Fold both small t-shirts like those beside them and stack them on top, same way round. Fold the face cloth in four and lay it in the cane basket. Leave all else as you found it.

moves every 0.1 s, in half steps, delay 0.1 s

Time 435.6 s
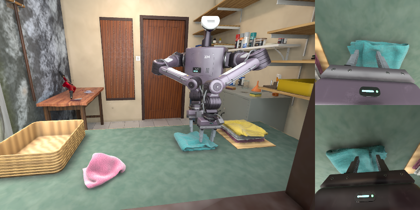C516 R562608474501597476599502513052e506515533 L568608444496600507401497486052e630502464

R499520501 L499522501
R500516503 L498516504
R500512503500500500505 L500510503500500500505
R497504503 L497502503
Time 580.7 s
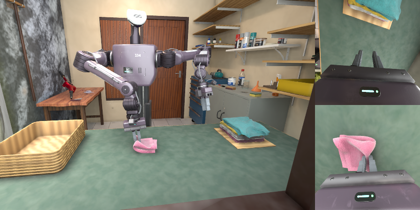C516 R477605444514599502402514487009e406503467 L575574477517596477528473408030e588488560

R500452503502500496500
R501452501502500496500
R501452501500500497500
R501452499500500497500
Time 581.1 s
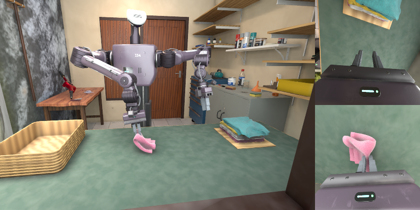C516 R478596443516599502402516487009e403498467 L575574477517596477528473408030e588488560

R500452500
R497454500500500497500
R490456498500504497500
R482456498501508499500
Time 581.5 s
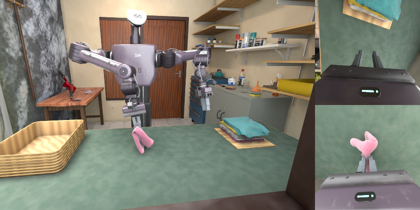C516 R477585443517598502402517489009e400493468 L575574477517596477528473408030e588488560

R475460496503512500500
R471464494503514500500
R472470496503514500500
R473476497503514500500
